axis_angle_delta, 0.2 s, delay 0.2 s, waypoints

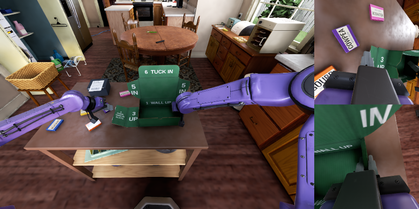R 599 -107 839, 59 1 -81, 9 -100 5, 14. L 578 287 854, 53 -37 -76, 7 -88 47, 0. Base. Head 2 46. Camera 128 3 1350, 70 2 -72, 3 -100 0

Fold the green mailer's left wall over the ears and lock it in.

right position: -0.1 -0.1 -1.4; rotation: -0.72 0.36 -0.59 1.0; gripper: 1.0
left position: 0.2 0.0 -0.5; rotation: 0.34 0.07 0.94 0.4
base: 0.0 0.0 0.0
